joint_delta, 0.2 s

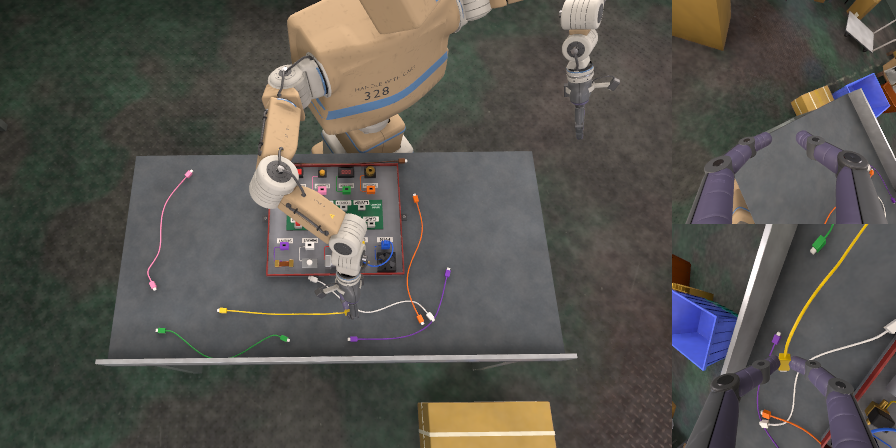R joints 111 39 -123 80 -64 -3 -39, 538 -413 124, 34 -19 -92, -92 13 -36, 8, tips 0 -12 146, 0 13 147. L joints 135 59 -112 121 -74 -4 -77, 464 351 282, 59 -2 -80, 53 -75 41, 27, tips 0 22 146, 0 -22 146. Torso joints 480. Base. Camera 722 -552 1437, -29 17 -94, 51 86 0

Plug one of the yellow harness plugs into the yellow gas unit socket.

R509466505515465452469492t500512495i500481491 L501500500499499501500499t500500500i500500500 T499 B500500500
